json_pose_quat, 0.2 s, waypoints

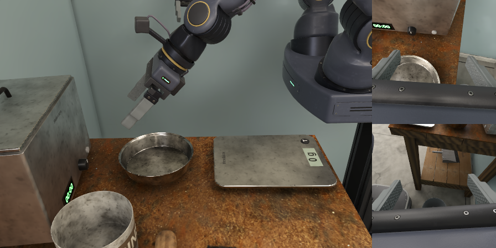R 454 -98 189, -6 84 -54, 97 17 15, 110. L 578 373 121, 70 8 -71, 12 -99 0, 110. Camera 421 926 402, 8 -86 -50, -100 -6 -6
{"right": {"position": [0.454, -0.098, 0.189], "rotation": [0.321, -0.538, -0.693, -0.357], "gripper": 0.110}, "left": {"position": [0.578, 0.373, 0.121], "rotation": [0.021, -0.922, -0.054, -0.382], "gripper": 0.110}}

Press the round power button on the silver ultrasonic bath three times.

{"done": true}
